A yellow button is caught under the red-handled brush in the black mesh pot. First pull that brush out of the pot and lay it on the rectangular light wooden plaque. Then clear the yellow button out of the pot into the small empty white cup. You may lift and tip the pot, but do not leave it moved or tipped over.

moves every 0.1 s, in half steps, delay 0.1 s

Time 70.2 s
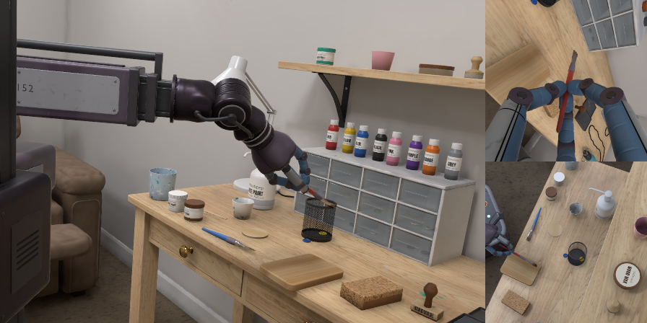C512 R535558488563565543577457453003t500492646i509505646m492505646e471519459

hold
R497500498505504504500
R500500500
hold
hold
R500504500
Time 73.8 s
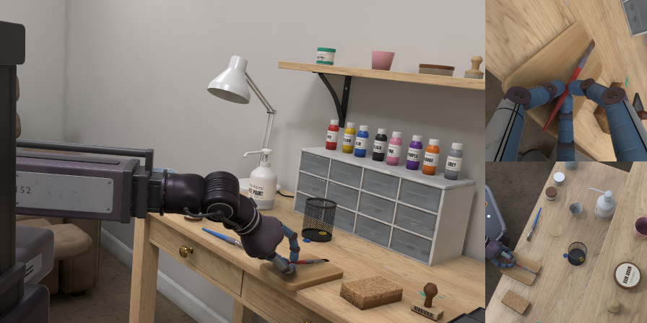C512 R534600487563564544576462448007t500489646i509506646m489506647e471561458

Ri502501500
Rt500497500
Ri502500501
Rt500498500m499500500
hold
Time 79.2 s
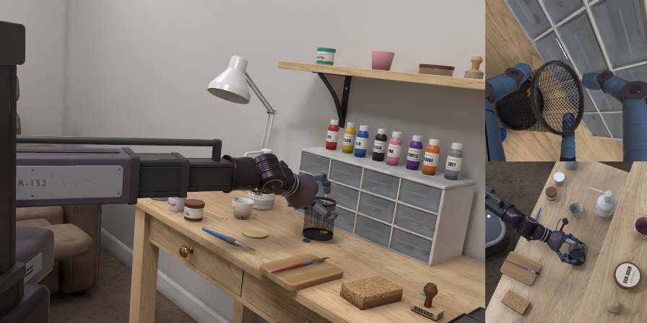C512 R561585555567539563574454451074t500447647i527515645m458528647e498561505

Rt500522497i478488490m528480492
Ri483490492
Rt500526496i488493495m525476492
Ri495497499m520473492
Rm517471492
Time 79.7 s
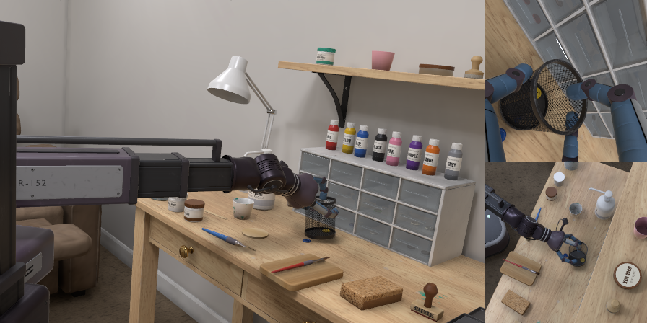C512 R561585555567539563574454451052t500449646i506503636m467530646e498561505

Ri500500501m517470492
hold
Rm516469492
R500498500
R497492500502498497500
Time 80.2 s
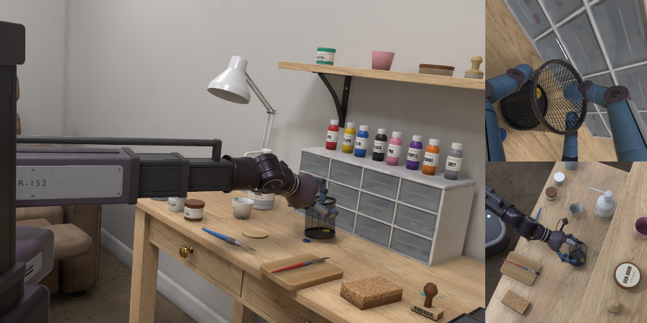C512 R561585555567539563574454451052t500448646i505503637m465529646e498561505

R494484501505498494500
R489476504506496489500m517469492
R480470513502492481500
R464466528493486470500m516468492
R453468537483482460500
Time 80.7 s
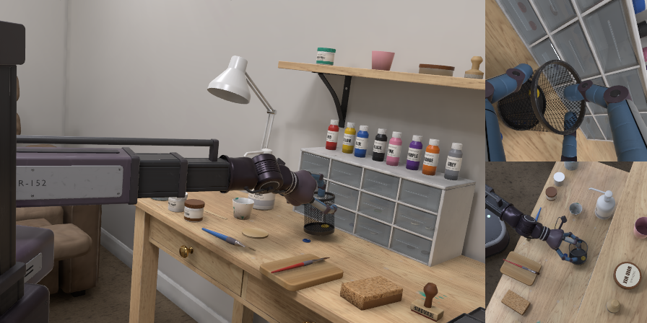C512 R559580556567532567571449452053t500448646i505503637m463528646e494561505

R446480542474478458500
R449490539467476458500
R450498537464476461500
R449502535463476460500
R449504532461476461500
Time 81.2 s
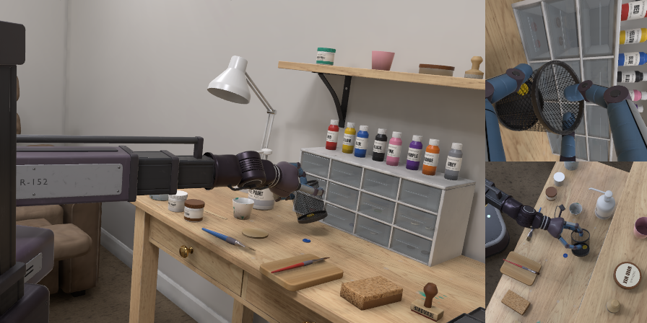C512 R548577565565526572556420478054t500448646i505503637m461527647e485561509

R449506532461476461500
R450506530463476463500m518469491
R448506529464476461500
R448506529464476461500
R448508526463476460500
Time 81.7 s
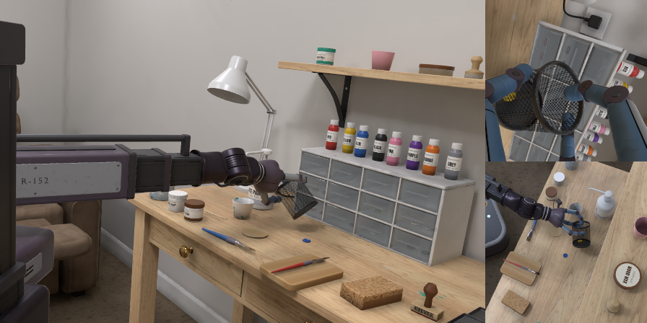C512 R536578572559529575530405512054t500448646i505503637m459526647e477561513

R449508525463476460500
R450510523464476461500
R450510523464474461500
R452512521467474463500
R455510517469476467500
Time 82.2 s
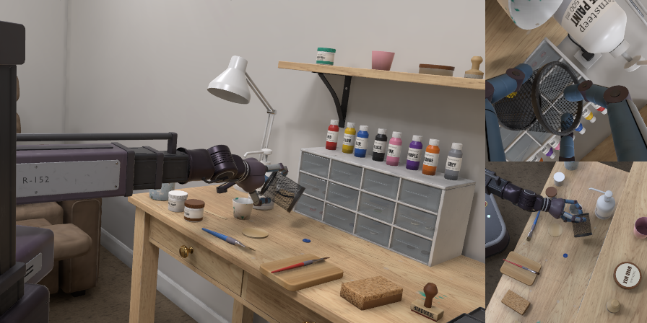C512 R524581578554532578496409541055t500448646i505503637m459525647e470561516

R462508514476482472500
R473506510483486480500
R484504505488492489500
hold
hold
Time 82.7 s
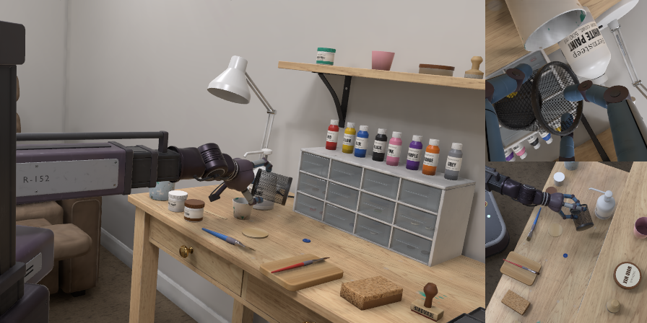C512 R518582580551535579475419552055t500448646i505503637m459525647e466561517

hold
R496500502496498495500
R492500504493496490500
R488500503488492483500
R485500504486490479500
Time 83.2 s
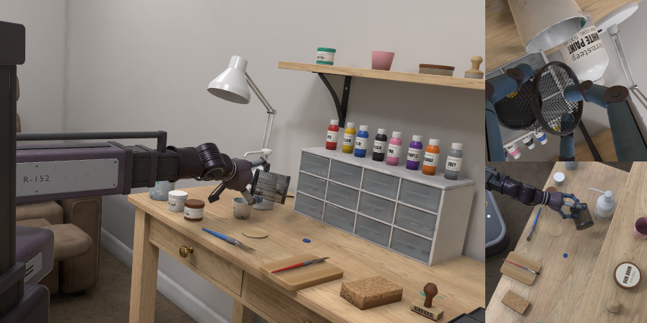C512 R516583581551535578470422555055t500448646i505503637m459525647e465561517

R483502502482490477500
R485502504482490477500
R486502502482490477500
R489502502482488477500
R489502502482488477500
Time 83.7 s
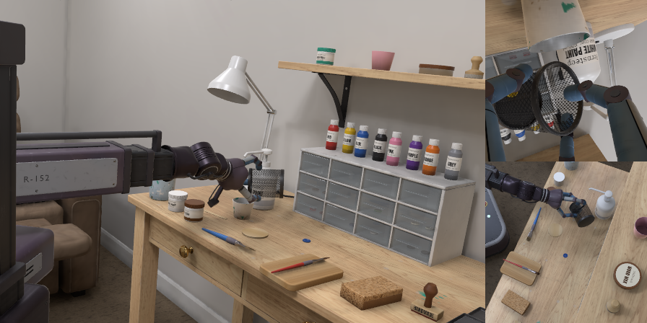C512 R513583581551537578452437561055t500448646i505503637m459525647e462561517

R490502503484488478500
R492502501484488478500
R493502500482488477500
R491502498482488477500
R491502498482490477500
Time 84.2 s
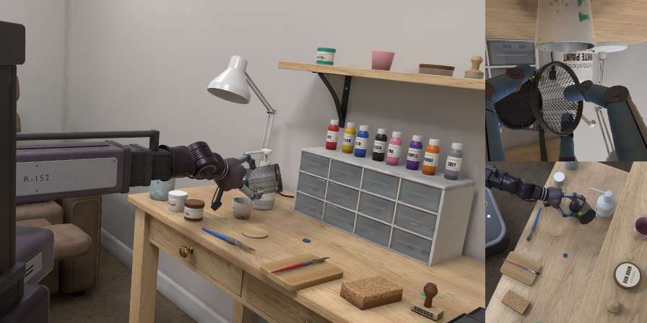C512 R511584581550538578436455563055t500448646i505503637m459525647e461561517

R491502498484490478500
R493502500484490478500
R496502499487490480500
R496502499489492484500
R498500499
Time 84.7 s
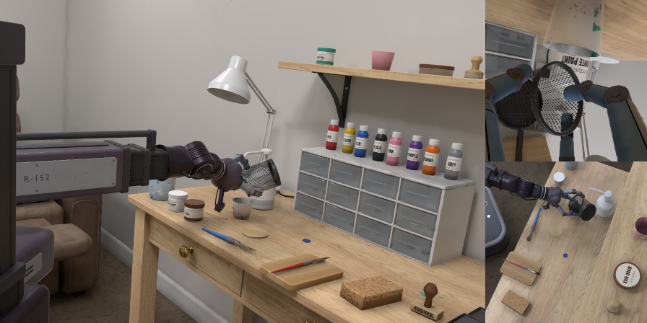C512 R510585581550539577426473562055t500448646i505503637m459525647e460561517

hold
hold
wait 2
R502498501504502505500
R504498501509506512500
R507496500516512522500
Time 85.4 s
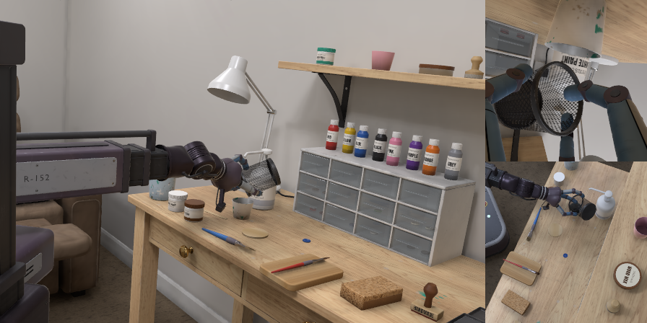C512 R510584581550538577427471562055t500448646i505503637m459525647e460561517

R510496500523516532500
R514494501530520540500
R517494500534522545500
R521492498536524549500
R526492495537526550500
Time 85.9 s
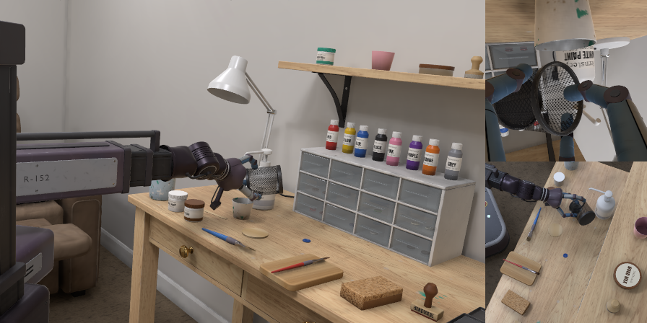C512 R513583581551537578450438561055t500448646i505503637m459525647e463561517

R536490492539526549500
R544488488539526549500
R550486483540528547500
R554486481541528545500
R557486477539528544500
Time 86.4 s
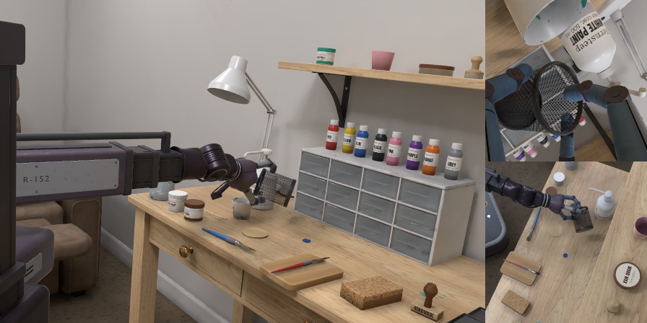C512 R523581578554532578491410543055t500448646i505503637m459525647e470561516

R558488476539528544500
R558488473539528544500
R559490471541528545500
R558490469541528545500
R559492467541528545500
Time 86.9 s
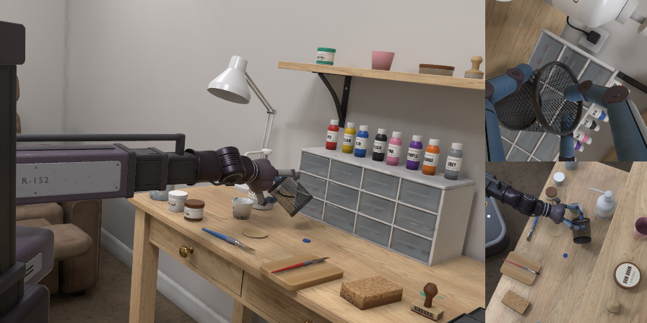C512 R536578572559528575531406511055t500448646i505503637m459525647e479561513

R558492466542528544500
R558492466542528544500
R559494464542526544500
R559498461542526544500
R561504455541526545500
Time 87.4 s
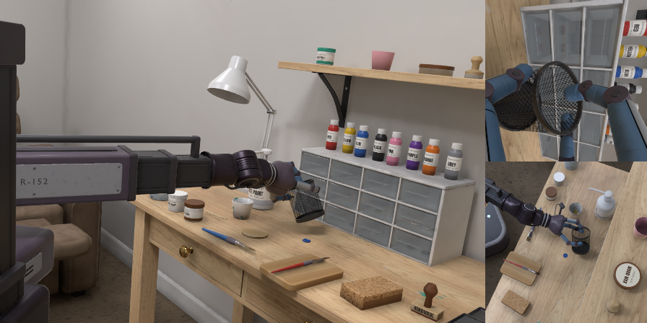C512 R550577564565526571560424473055t500448646i505503637m459525647e488561509

R559512454537526547500
R554522458526524542500
R542530467514518535500
R528530479502512524500
R516528489497506518500
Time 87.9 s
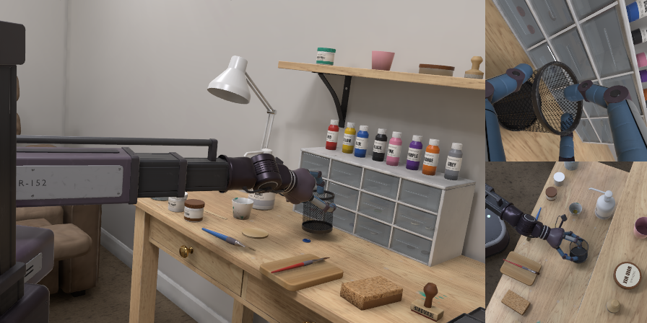C512 R561582556567534566572452451055t500448646i505503637m459525647e497561505

R508522496494504511500
R504516498495502506500
hold
hold
hold
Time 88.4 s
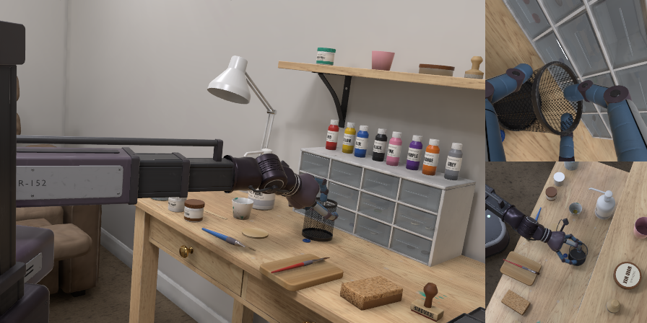C512 R562585555567539563574454451055t500448646i505503637m459525647e498561505

Rt501519498m520480494
Rt500507500m506493499
Rt500499500m499500500
Rt500499500i501501500m498500500
Rt500498499i502501500m498500500
Rt500498500i503502501m498500500
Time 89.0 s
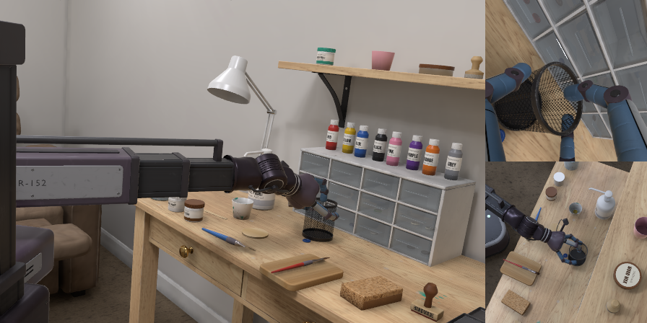C512 R562585555567539563574454451058t500446647i505503637m457528647e498561505

Rt500495500i509505503m496501500
Rt500490500i523513507m490504500
Rt500489500i532518508m489505500
Rt500494500i532519506m493503500
Rt500499500i525514502m499500499
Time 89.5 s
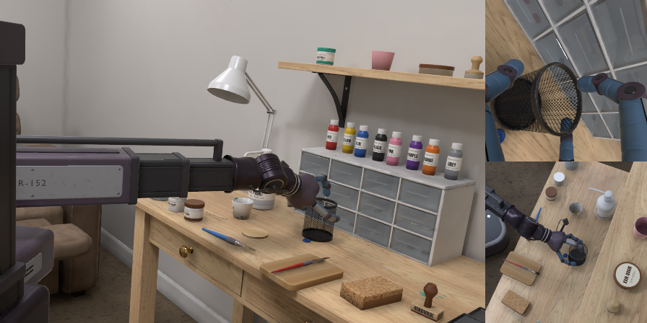C512 R562585555567539563574454451093t500435646i532518645m446532647e498561506

Rt500503500i515509500m502498499
Rt500504500m502498500
Rt500504500i503502500
Rt500504500
Rt500502500
hold
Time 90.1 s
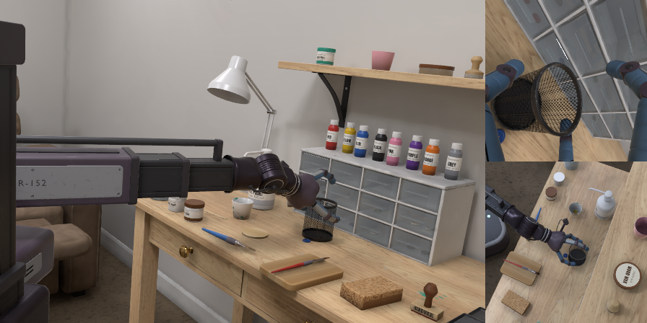C512 R562585555567539563574454451104t500440646i551530647m448530647e498561505

hold
R492500494
R482500484
R467496468501500498500
R455492457502500497500
R443484445506500495500
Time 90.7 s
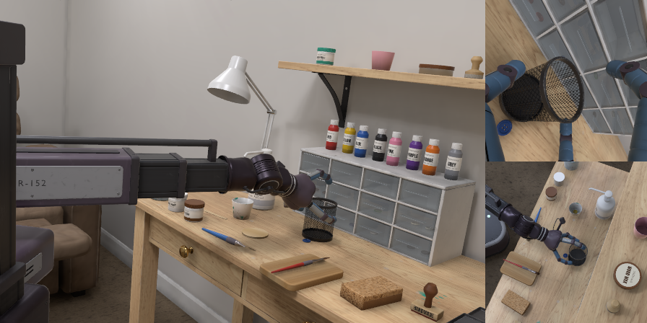C512 R557584550567538564574454451104t500440646i551530647m448530647e493561501

R437476441509500492500
R434466438512500487500
R435460439514500485500
R445460447514500485500
R455464457512500487500
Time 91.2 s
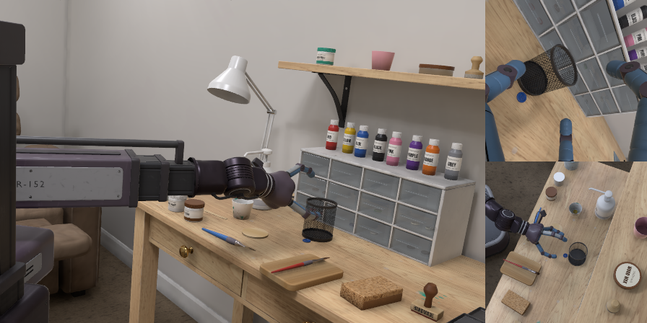C512 R543577537570527567569452447104t500440646i551530647m448530647e477561487

R468470469510500490500
R478478479508500493500
hold
hold
R500498500
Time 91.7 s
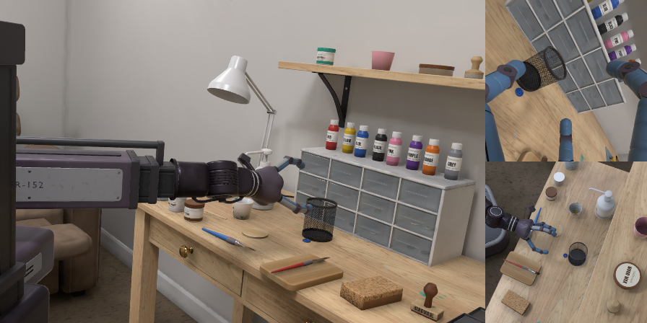C512 R538573533571519568567451444104t500440646i551530647m448530647e471561483

hold
hold
hold
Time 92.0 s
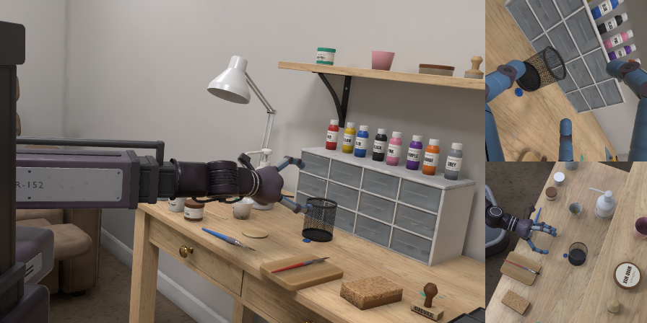C512 R538573533571519568567451444104t500440646i551530647m448530647e471561483

R500500500500500500500
done
